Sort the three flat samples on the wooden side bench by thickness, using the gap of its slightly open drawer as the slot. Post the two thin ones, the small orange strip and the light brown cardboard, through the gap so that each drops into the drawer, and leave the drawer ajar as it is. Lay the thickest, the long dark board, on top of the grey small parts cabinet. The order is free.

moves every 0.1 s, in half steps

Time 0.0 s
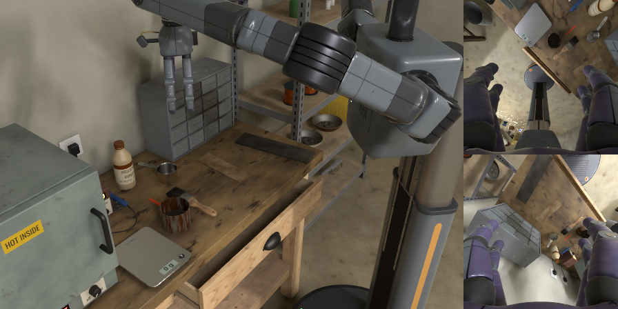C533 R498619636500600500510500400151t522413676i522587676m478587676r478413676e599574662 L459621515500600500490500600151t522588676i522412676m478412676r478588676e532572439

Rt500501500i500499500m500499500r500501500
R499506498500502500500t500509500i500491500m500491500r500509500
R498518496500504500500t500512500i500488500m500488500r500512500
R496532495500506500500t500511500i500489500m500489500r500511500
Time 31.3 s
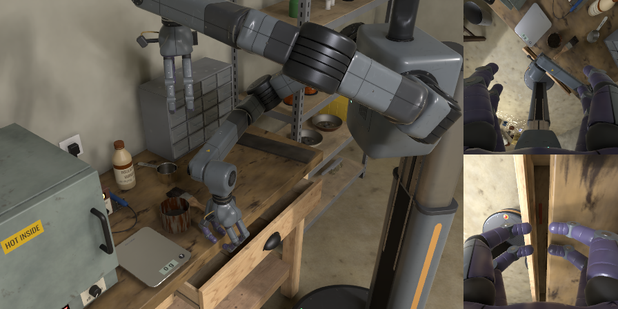C533 R483752512500600500422500563026t522477656i522522656m478522656r478477656e522667609 L459621515500600500490500600151t522588676i522412676m478412676r478588676e532572439

hold
R500488500
R501476502
R503462507500502500500
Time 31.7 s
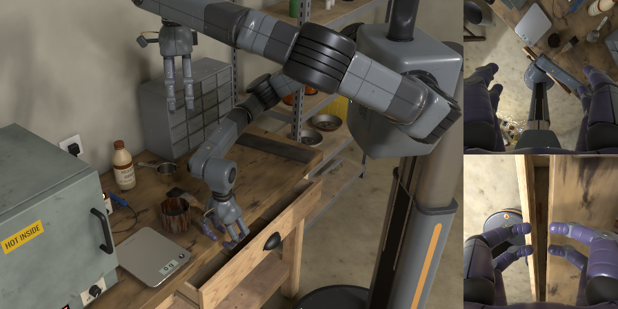C533 R484749512500600500422500563026t522477656i522523656m478522656r478477656e521666610 L459621515500600500490500600151t522588676i522412676m478412676r478588676e532572439

R505454517500506500500t500496500i500504500m500504500r500496500
R513452540500512500500t500488501i500512502m500513502r500488502
R524460566500518500500t500486509i500520516m500520516r500480516
R531466582500524500500t500478520i500519518m500519518r500481518
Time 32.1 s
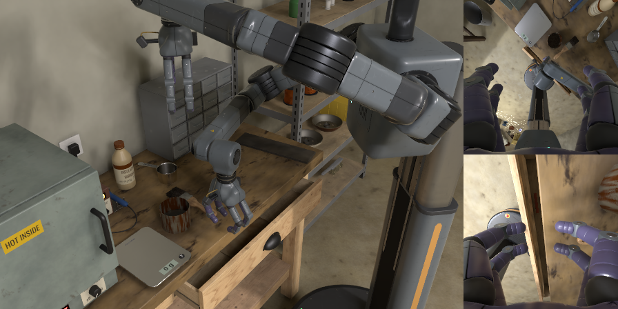C533 R487739523499600500430499571054t522464662i522538666m478538666r478462666e523663620 L459621514500600500490500600151t522588676i522412676m478412676r478588676e532572439

R534470590501526497500t500474517i500522514m500522514r500478514
R533472592501526497500t500478509i500520506m500520506r500480506e547480582
R533472592501528497500t500487502m500515503e553476582
R535472592501528497500i500508501
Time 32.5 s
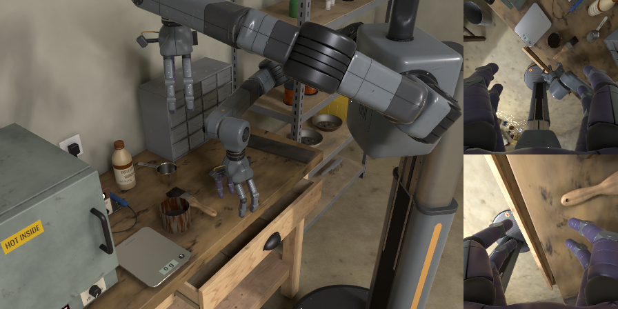C533 R495732544500600500446500584102t522439676i522560676m478560676r478440676e534658640 L459621515500600500490500600151t522588676i522412676m478412676r478588676e532572439

R533472590502526499500
R533474592502526499500
R534476594501526497500
R533476592499528498500
